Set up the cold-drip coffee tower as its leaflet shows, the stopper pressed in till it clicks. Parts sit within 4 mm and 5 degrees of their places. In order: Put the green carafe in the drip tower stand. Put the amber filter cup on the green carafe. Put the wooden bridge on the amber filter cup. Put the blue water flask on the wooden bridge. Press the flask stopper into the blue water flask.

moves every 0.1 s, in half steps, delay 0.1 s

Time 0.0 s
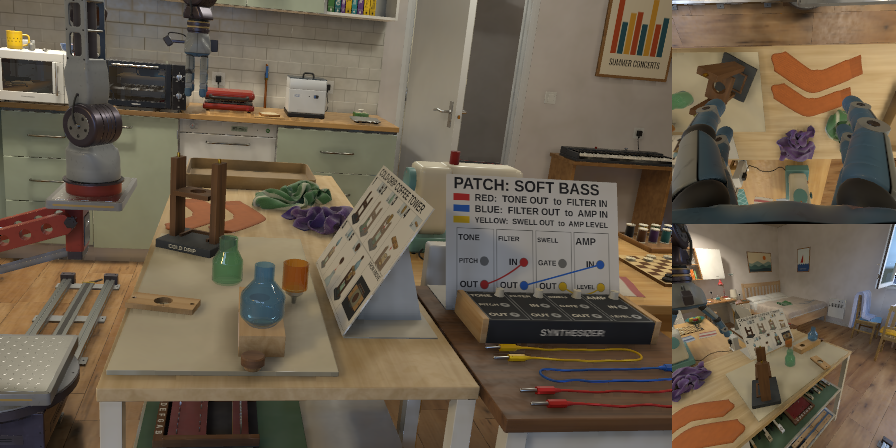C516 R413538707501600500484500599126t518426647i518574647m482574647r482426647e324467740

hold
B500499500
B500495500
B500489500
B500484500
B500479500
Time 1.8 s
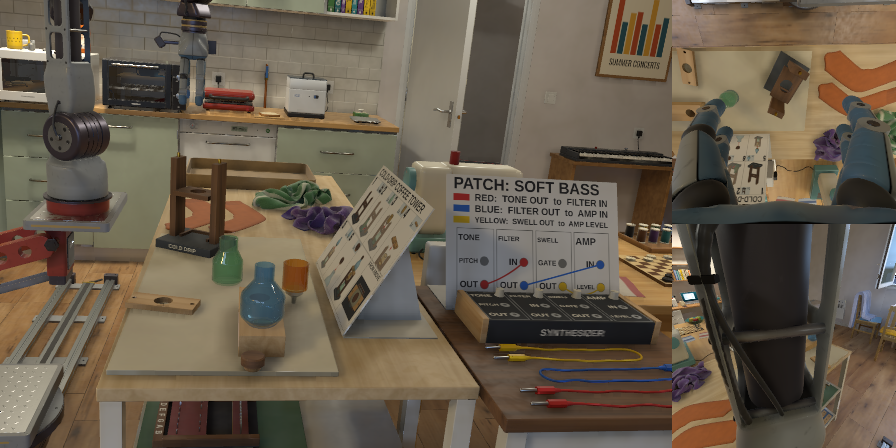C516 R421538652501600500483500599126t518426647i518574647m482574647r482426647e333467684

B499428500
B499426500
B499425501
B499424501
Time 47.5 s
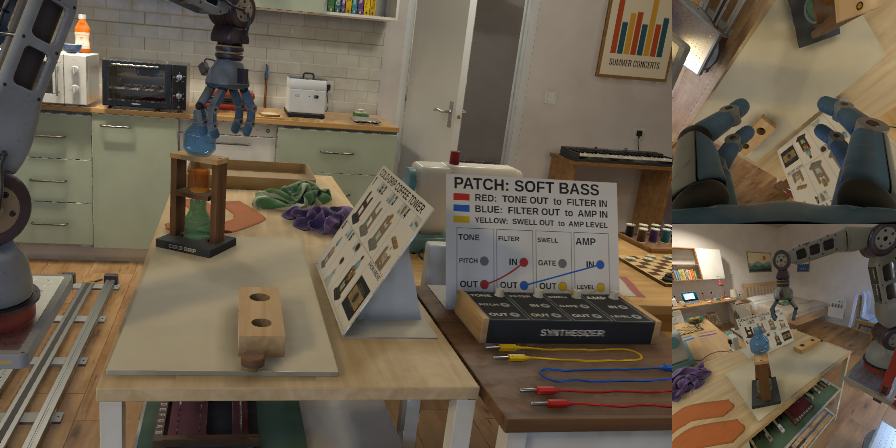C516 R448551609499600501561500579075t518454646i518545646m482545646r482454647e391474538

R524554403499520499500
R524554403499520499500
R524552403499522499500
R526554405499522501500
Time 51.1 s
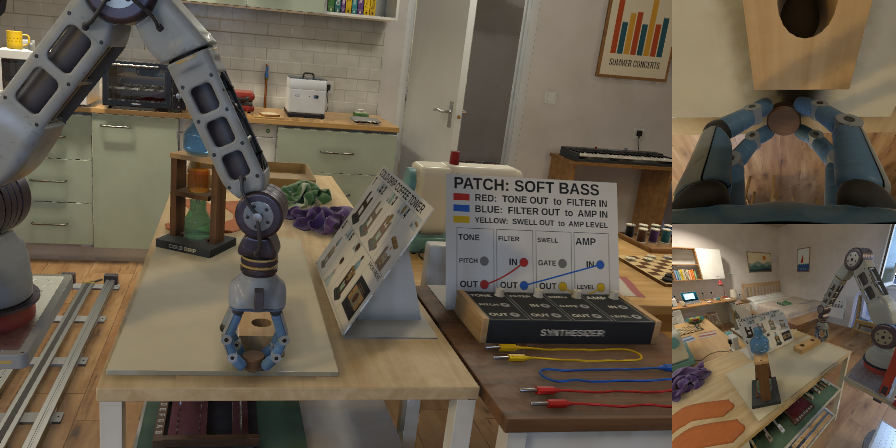C516 R482628501500600500599500516021t518482647i518518647m482519647r482481647e429487504

Rt500512494i500481491m500480491r500519491
Rt500519490i500472485m500471485r500529485
Rt500518492i500474488m500473487r500527487
Rt499516493i500475488m500475488
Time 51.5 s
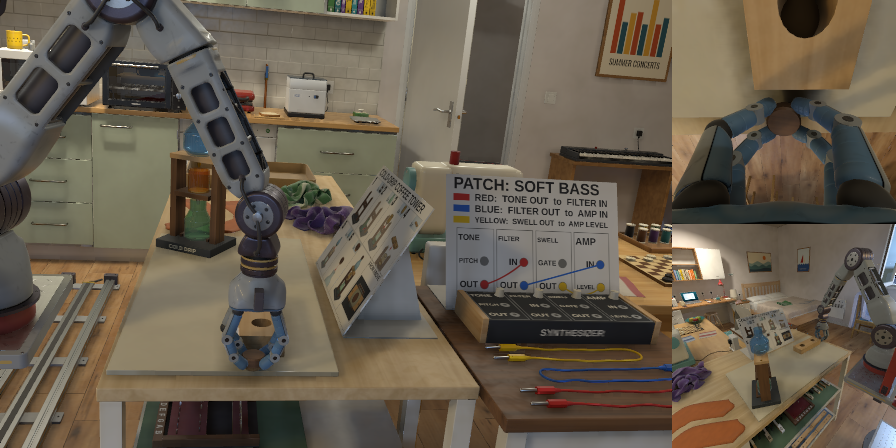C516 R482628501500600500599500516015t519485645i518516645m482516645r482483646e429487504

hold
R500496500
R498472504500498500500
R497446511500496500500
R491422528500492500500
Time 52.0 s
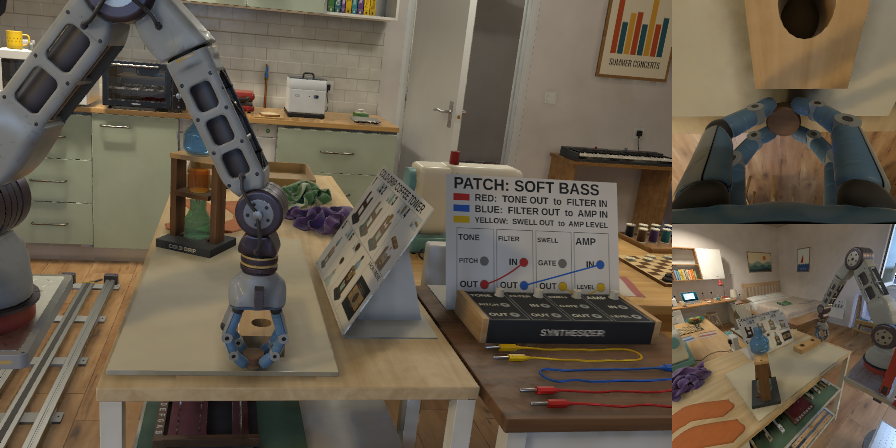C516 R482626502500600500599500517015t519485645i518515645m482516645r482483646e427486504

R484412545500488500500
R475410562500486500500
R474418574500486503500
R469424584500484503500
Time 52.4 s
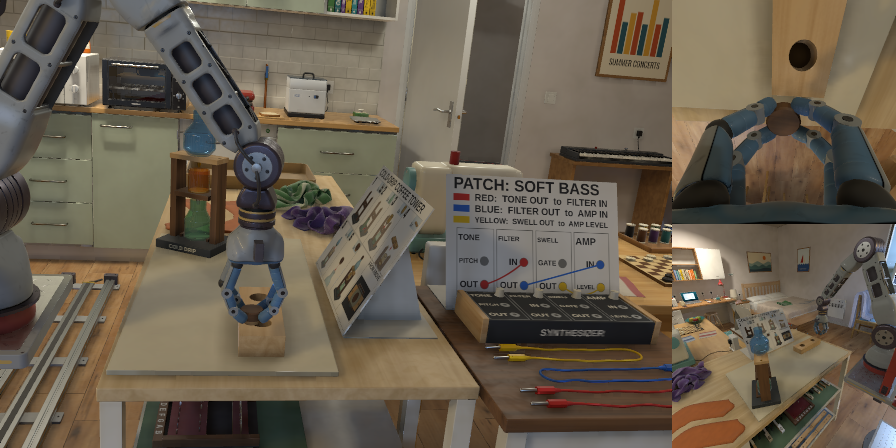C516 R479608510501600500597499524015t519485645i518515645m482516645r482483646e413477508

R468430588501482501500
R466432590501482501500
R469436592501482501500
R466438595500482500500
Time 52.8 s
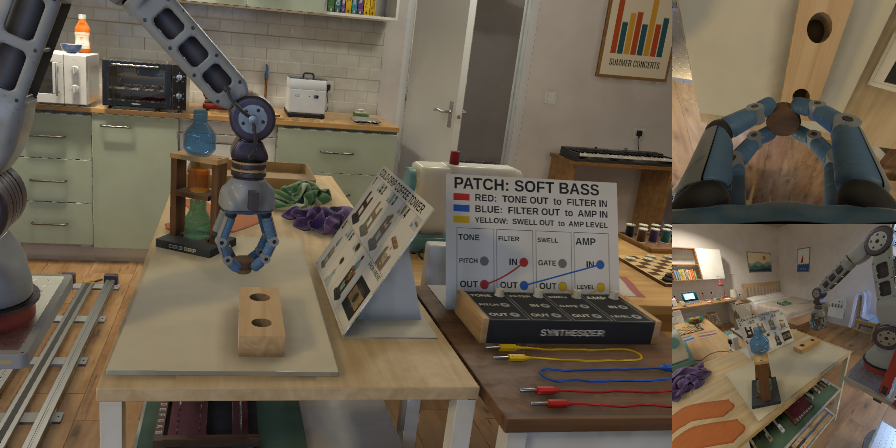C516 R472593528500600500593500536015t519485645i518515645m482516645r482483646e399472513

R465442597500480500500
R465444597501480501500
R467446597501480501500i501476489m501476488r501526487
R466446598501478501500
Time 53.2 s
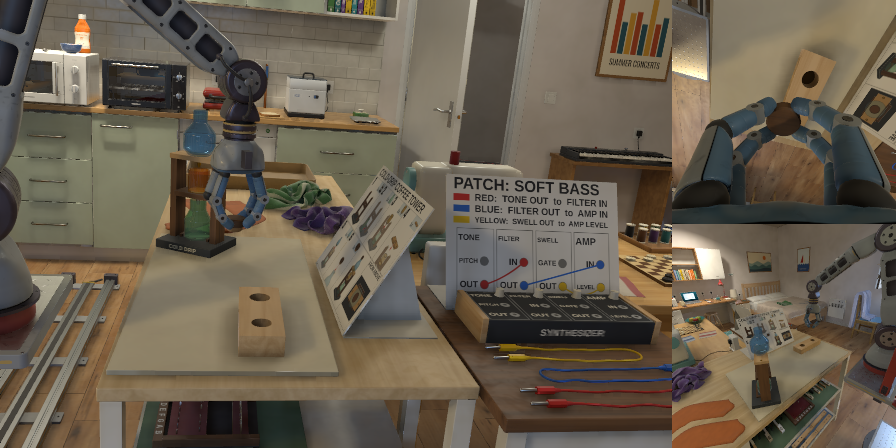C516 R464580548500600499587500549015t519485645i518515645m482516645r482483646e389470516

R466446601501478501500
R464448599501478501500
R464448599501478501500
R464448599503478500500i501476489m501476489r501526487
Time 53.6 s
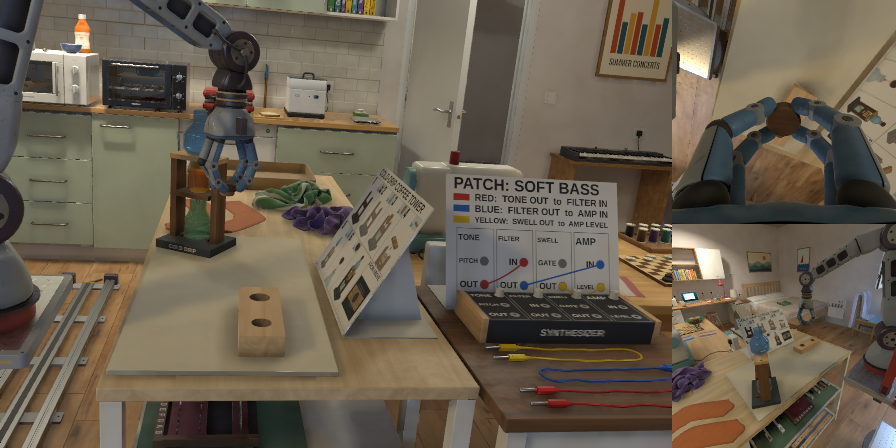C516 R456569569500600499579500562015t519485645i518515645m482516645r482483646e385469520

R466450601503480500500
R466450601501480501500
R466450601500480500500i501476489m501475489r501526488
R463450601500478500500i501476489m501475489r501526488
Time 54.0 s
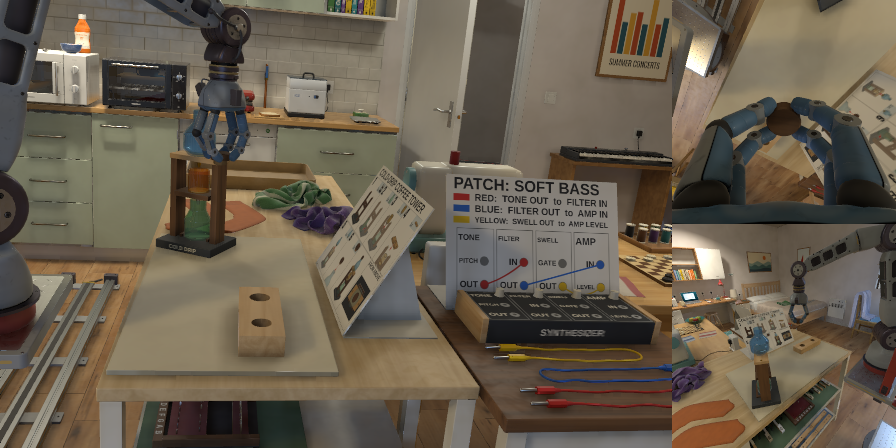C516 R449558590500600500568500573015t519485645i518516645m482516645r482483645e385470525

R464450599501480501500i501476489m501475489r501526488
R466450601501480501500i501476489m501475488r501526488
R464448599501482501500i501476489m501475488r501526488
R464448599501482501500i502476489m502475488r502526488
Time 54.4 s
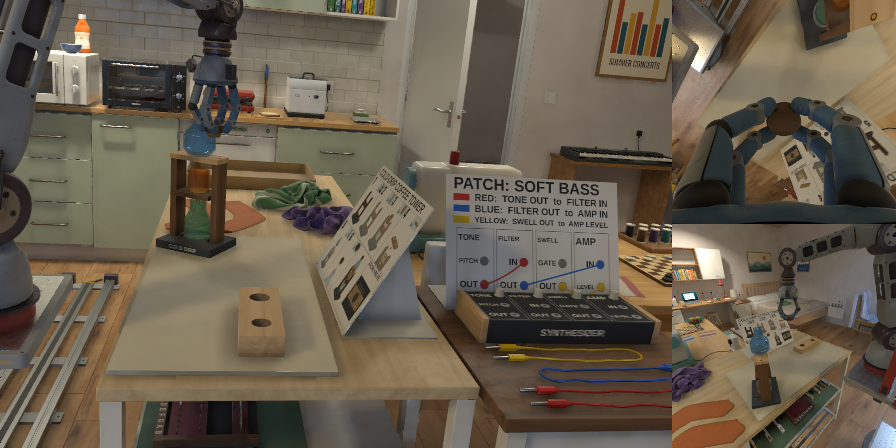C516 R442548608500600500558500581015t519485645i518516645m482516646r482483646e387473535

R467448599500482500500i502476489m502475488r502526487
R466458604500482500500i502476489m502475488r502526487
R464472608501484501500i502476489m502475488r502526487
R463490609501486501500i502476489m502475488r502526487
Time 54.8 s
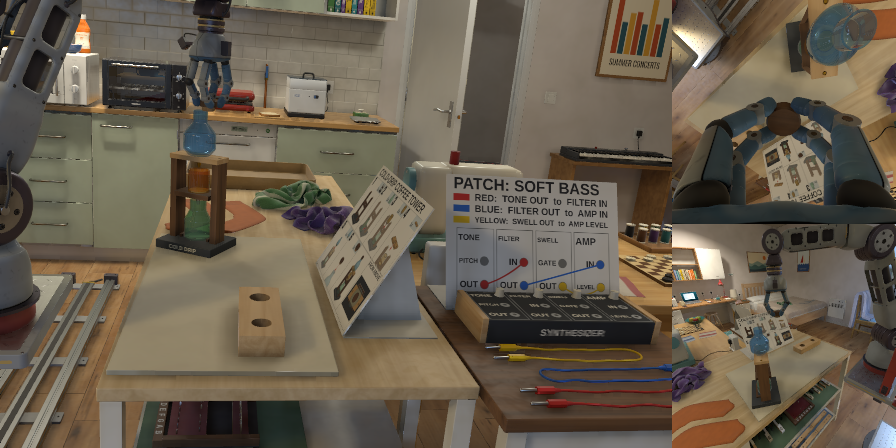C516 R433536632500600499545500589015t519485645i518516645m482516645r482483645e390478549

R463502604500488500500i502476489m502475488r502526488
R468510585500490500500i502476489m502475488r502526488
R478510562503494500500i502476489m502475488r502526488
R489508532503496500500i502476489m502475488r502526487
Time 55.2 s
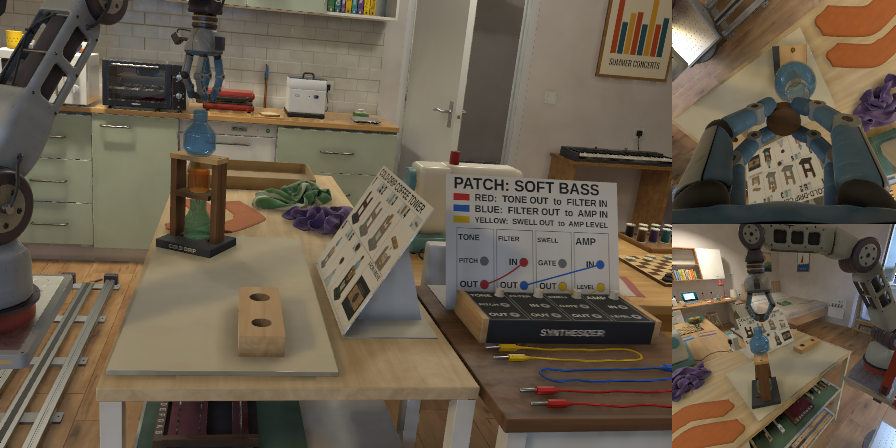C516 R426536653500600499537501593015t519485645i518516645m482516645r482483645e391489567

R497504511i502476489m502475488r502526487
R500500500500500500500i502476489m502475488r502526487
Ri502476489m502475488r502526488
R500502500i502476489m502475488r502526488
R501510501i502476489m502475488r502526488
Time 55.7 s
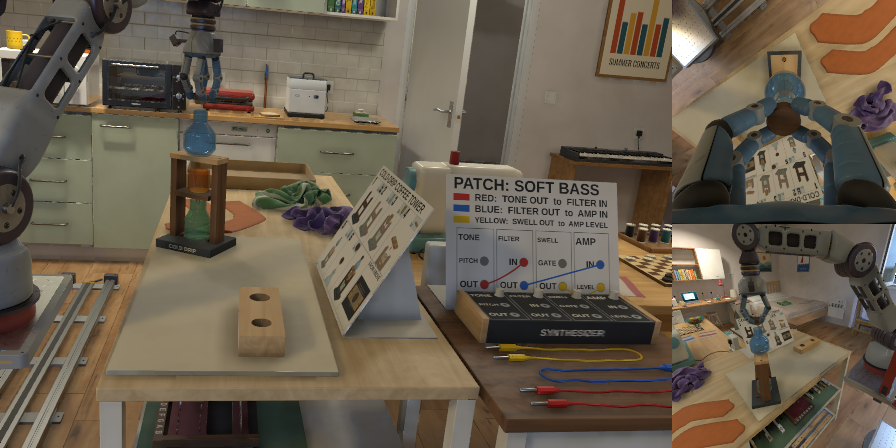C516 R424537657500600500535500593015t519485645i518516645m482516645r482483645e392492571

R501520501i502476489m502475488r502526487
R501522501501500499500i502476489m502475488r502526487
R500520500i502476489m502475488r502526487
R500516500i502476489m502475488r502526488
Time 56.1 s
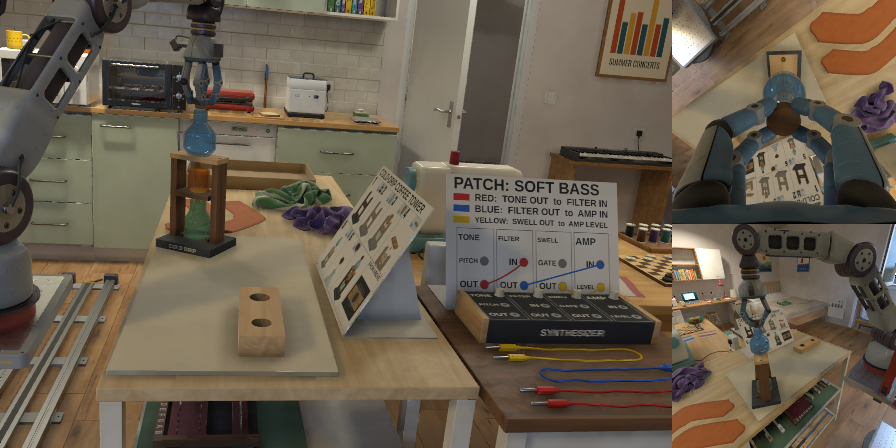C516 R424540657500600500536500593015t519485645i518516645m482516645r482483645e391491570

R500516500i503476489m503475488r502526488
R500516500i503476489m503475488r503526488
R500514500i503476489m503475488r503526488
R500516500i503476489m503475488r503526488
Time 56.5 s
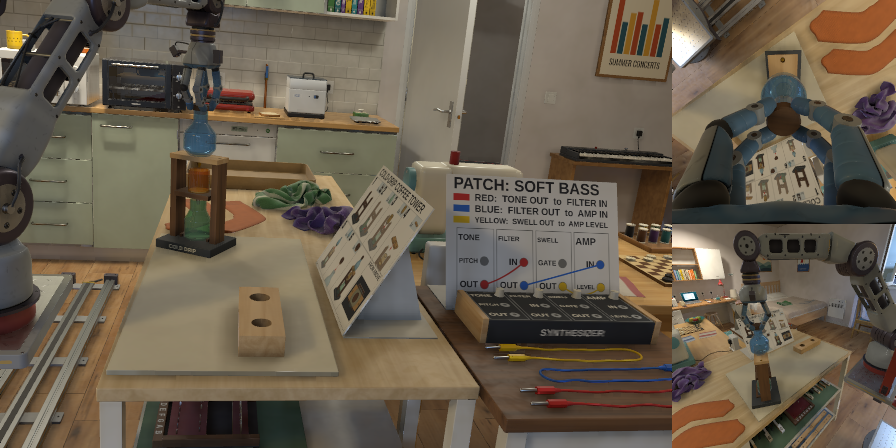C516 R424543658501600501536499593015t519485645i518516645m482516645r482483645e391491569

R500518500i503476489m503475488r503526488
Rt498516493i503476489m503475488r503526488
Ri503476489m503475488r503526488
Ri503476489m503475488r503526488
Ri503476489m503475488r503525488
Rt499512495i502482493m502481492r502520492
R500510500t499504499i501493498m501493498r501507498
R500504500t500499500i500500501m500500501r500500501
R500502500i500501500m500501500r500499500
